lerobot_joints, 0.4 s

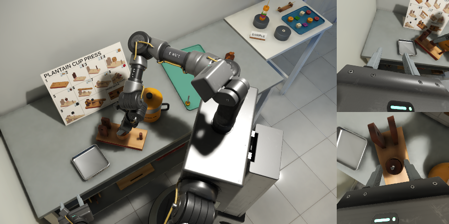R joints 83 21 -119 116 -64 -45 2, 476 -159 103, 43 2 -90, 2 -100 -1, 57. L joints 17 62 -29 121 -34 -13 -115, 512 269 233, 62 -61 -50, -71 -71 -1, 54. Torso joints 888. Base. Camera 119 506 1435, 10 -52 -85, -96 -27 5
{"right_j1.pos": 82.5, "right_j2.pos": 20.6, "right_j3.pos": -119.2, "right_j4.pos": 116.2, "right_j5.pos": -64.1, "right_j6.pos": -45.2, "right_j7.pos": 2.0, "right_grip.pos": 52, "left_j1.pos": 17.2, "left_j2.pos": 62.0, "left_j3.pos": -28.9, "left_j4.pos": 121.2, "left_j5.pos": -34.2, "left_j6.pos": -12.8, "left_j7.pos": -115.0, "left_grip.pos": 49, "t1.pos": 888.1, "forward.pos": 0.0, "left.pos": 0.0, "turn_left.pos": 0.0}

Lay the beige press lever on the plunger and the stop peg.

{"right_j1.pos": 91.2, "right_j2.pos": 20.4, "right_j3.pos": -118.9, "right_j4.pos": 126.3, "right_j5.pos": -72.2, "right_j6.pos": -40.0, "right_j7.pos": 15.4, "right_grip.pos": 52, "left_j1.pos": 17.3, "left_j2.pos": 61.9, "left_j3.pos": -28.9, "left_j4.pos": 121.3, "left_j5.pos": -34.2, "left_j6.pos": -13.0, "left_j7.pos": -114.9, "left_grip.pos": 49, "t1.pos": 887.9, "forward.pos": -0.1, "left.pos": 0.0, "turn_left.pos": 0.0}
